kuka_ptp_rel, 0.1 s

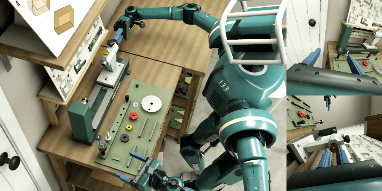R joints 44 60 -49 59 164 -80 -11, 528 -348 212, 30 95 0, 0 0 100, 27. L joints -30 80 3 131 -16 -10 -97, 445 257 196, 83 -49 -26, -51 -86 -1, 86. Torso joints 451. Base. Camera 406 776 1324, -1 -59 -80, -100 -3 4

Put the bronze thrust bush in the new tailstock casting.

R: PTP_REL {A1 0.05, A2 -0.06, A3 -0.03, A4 -0.08, A5 -0.03, A6 -0.02, A7 0.02}
R: GRIP(21.7)
L: PTP_REL {A1 0.22, A2 0.02, A3 -0.22, A4 -0.06, A5 0.01, A6 0.02, A7 0.01}
